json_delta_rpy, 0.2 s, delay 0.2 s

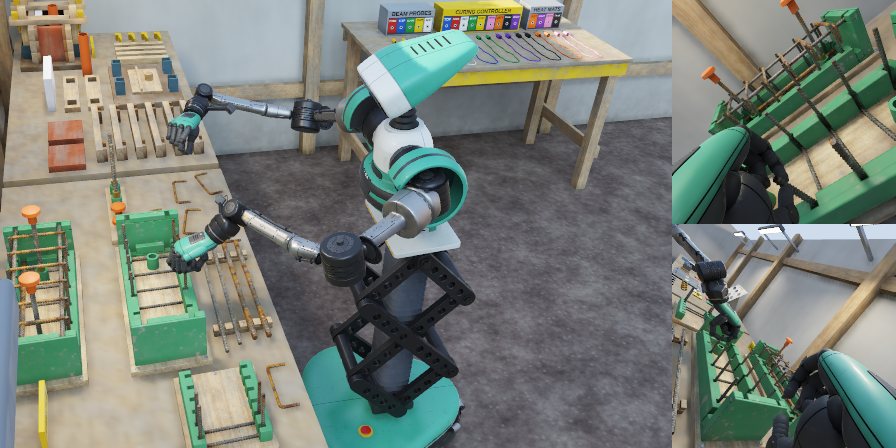R 578 -301 239, 25 51 -82, 37 73 57, 9, tips 18 30 106, 18 64 108, 6 43 74, -10 40 66, -21 39 60. L 615 97 119, 17 1 -98, -98 -8 -17, 0, tips 18 -35 107, 19 -53 109, 7 -44 67, -10 -40 60, -21 -37 55. Base. Camera 696 1618 1284, -25 -80 -55, -97 25 7

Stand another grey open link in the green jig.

{"left": {"grip": 0.06, "thumb": {"thumb_x": -0.1, "thumb_y": 3.6, "thumb_z": 0.2}, "index": {"index_x": -0.7, "index_y": -5.2, "index_z": 0.0}}}
